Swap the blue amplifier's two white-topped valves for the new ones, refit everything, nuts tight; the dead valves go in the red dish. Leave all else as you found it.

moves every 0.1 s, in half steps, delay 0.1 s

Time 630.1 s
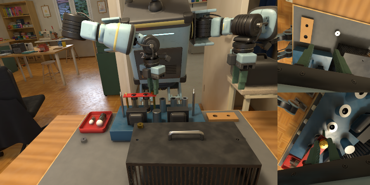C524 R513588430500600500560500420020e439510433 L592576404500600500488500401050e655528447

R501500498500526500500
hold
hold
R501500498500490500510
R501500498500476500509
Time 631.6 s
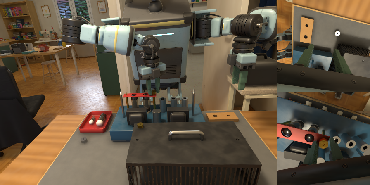C524 R513588429500600500587500548029e438514432 L592576404500600500488500401050e655528447

R499502502500382500500e496510499
R500500500500380500500
R500500500499380502500
R500500500499380502500e501506498
R500500500500380500500
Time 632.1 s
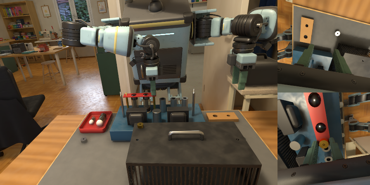C524 R513588429500600500496500600029e437517432 L592576404500600500488500401050e655528447

R500500500500382500500e500502500
R500500500498380499500
R500500500498380499500
R500500500500380500500e498506499
R500500500500380500500
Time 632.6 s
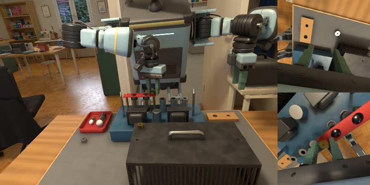C524 R513588430500600499409500541029e437519432 L592576404500600500488500401050e655528447

R500500500500380500500
R500500500500382500500e500504500
R500500500500382500500
R500500500500388500500
R500500500500428500500
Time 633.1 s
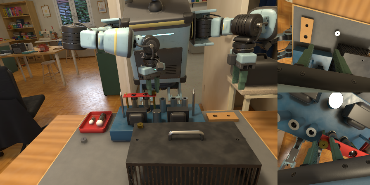C524 R513588429500600500422500438029e437520432 L592576404500600500488500401050e655528447

hold
R500500500500496500500
hold
hold
R500500500500546500471e502490501
R500500500500592500500
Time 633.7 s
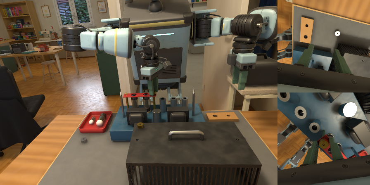C524 R513588429500600500446500416029e436522432 L592576404500600500488500401050e655528447

R500500500500610500500
R500500500500612500500e502492501
R500500500500612500500
R500500500500612500500
R500500500500612500500e502490501
